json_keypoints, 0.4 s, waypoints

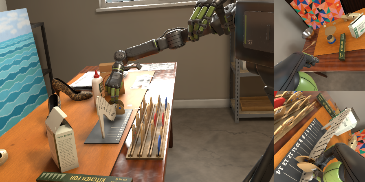R 527 -516 93, 19 -6 -98, 53 84 5, 2, tips 15 38 124, 24 55 126, 7 56 125, -10 43 56, -22 42 51. L 444 183 484, 0 0 -100, -100 0 0, 96, tips 15 12 123, 21 -106 124, 4 -106 125, -13 -107 122, -28 -104 102. Base. Camera 967 943 625, -34 -89 -31, -92 38 -8
{"right": {"points": [503.9, -509.3, 210.4, 520.8, -525.7, 92.2, 532.5, -507.1, 93.4], "thumb": [14.8, 38.4, 124.5], "index": [24.1, 54.9, 125.5], "middle": [6.6, 55.9, 125.2], "ring": [-9.7, 42.5, 55.9], "little": [-21.9, 41.8, 50.8]}, "left": {"points": [443.9, 182.9, 603.8, 385.6, 183.0, 484.0, 501.6, 183.0, 483.7], "thumb": [15.1, 12.0, 123.1], "index": [21.1, -105.6, 124.2], "middle": [4.0, -106.2, 125.3], "ring": [-12.5, -106.9, 121.5], "little": [-28.1, -104.4, 102.2]}, "base": [0.0, 0.0, 0.000]}

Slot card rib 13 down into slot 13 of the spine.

{"right": {"points": [503.8, -509.3, 209.9, 517.6, -530.5, 91.4, 535.3, -502.4, 93.1], "thumb": [14.8, 32.9, 124.4], "index": [24.1, 61.0, 125.5], "middle": [6.6, 61.4, 125.2], "ring": [-9.7, 41.0, 61.7], "little": [-21.4, 40.1, 55.7]}, "left": {"points": [444.1, 182.9, 603.8, 385.7, 182.8, 484.0, 501.7, 182.9, 483.6]}, "base": [-0.1, -0.1, 0.000]}
